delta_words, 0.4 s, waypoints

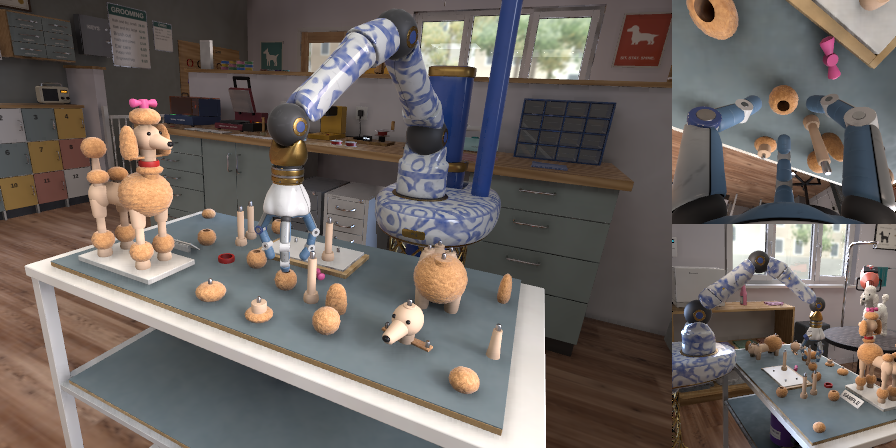R -81 305 717, 0 100 0, 89 0 -45, 58, tips 0 -37 147, 32 18 146, -32 18 146. Base. Camera 385, 2 31 95, 100 -5 0

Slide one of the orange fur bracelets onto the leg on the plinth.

R left 1 down 31 away 1 tipaway 0 close 1t500502500i499500500m501500500
